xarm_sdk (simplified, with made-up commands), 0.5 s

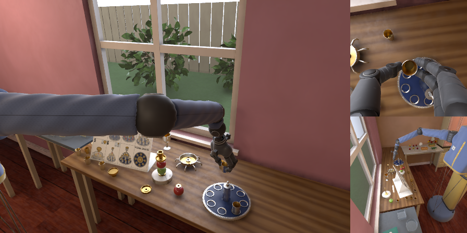R 869 -753 139, 30 -7 -95, -21 -98 0, 27, tips 0 -26 177, 15 24 178, -15 24 178. Base. Camera -63 -1069 898, 75 49 -44, 53 -85 -4
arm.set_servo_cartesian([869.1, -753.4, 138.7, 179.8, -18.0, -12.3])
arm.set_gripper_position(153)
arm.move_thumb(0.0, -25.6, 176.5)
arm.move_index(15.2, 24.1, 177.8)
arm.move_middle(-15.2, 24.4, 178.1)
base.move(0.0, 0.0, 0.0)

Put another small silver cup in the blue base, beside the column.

arm.set_servo_cartesian([857.6, -796.0, 81.4, 179.5, -18.3, -12.8])
arm.set_gripper_position(70)
arm.move_thumb(0.0, -22.3, 175.7)
arm.move_index(15.2, 22.0, 177.1)
arm.move_middle(-15.2, 21.5, 177.4)
base.move(-0.1, 0.2, 0.0)
